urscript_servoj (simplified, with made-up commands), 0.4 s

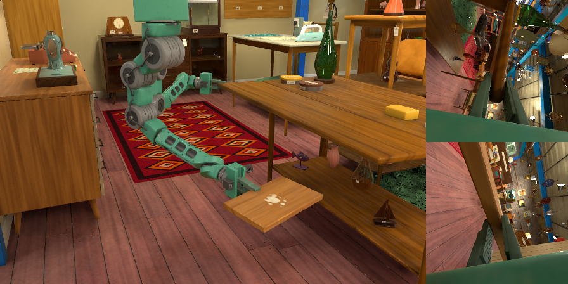R joints 43 -56 41 88 45 25 36, 276 -587 330, 51 -86 -5, 2 -5 100, 18. L joints 63 -48 26 124 123 -109 49, 320 335 500, 90 -44 -4, 5 1 100, 22. Torso joints 10. Base. Camera -3 -1645 895, 12 93 -34, 99 -13 -1
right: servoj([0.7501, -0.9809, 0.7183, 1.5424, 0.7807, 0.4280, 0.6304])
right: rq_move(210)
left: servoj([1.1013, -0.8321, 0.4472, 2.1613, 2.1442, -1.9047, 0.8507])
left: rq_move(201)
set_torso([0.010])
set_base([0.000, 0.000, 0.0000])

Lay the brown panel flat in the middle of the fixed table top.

right: servoj([0.7672, -1.0533, 0.7762, 1.8238, 1.4785, 0.4584, -0.1187])
right: rq_move(252)
left: servoj([1.1001, -0.8326, 0.4499, 2.1639, 2.1376, -1.9053, 0.8611])
left: rq_move(211)
set_torso([0.011])
